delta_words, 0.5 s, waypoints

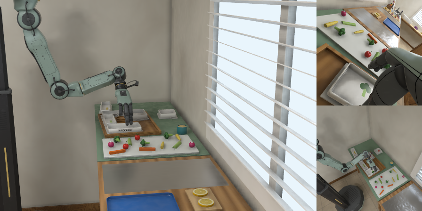R -171 662 2284, 0 100 -1, 22 -1 -98, 115, tips 20 -13 148, 31 120 151, 8 126 150, -14 48 79. Base. Camera 743, 0 25 97, 100 0 0

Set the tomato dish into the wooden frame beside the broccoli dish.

R right 4 down 3 away 2 tipaway 1t500501501i500504499m500500500r500500500 B551500500
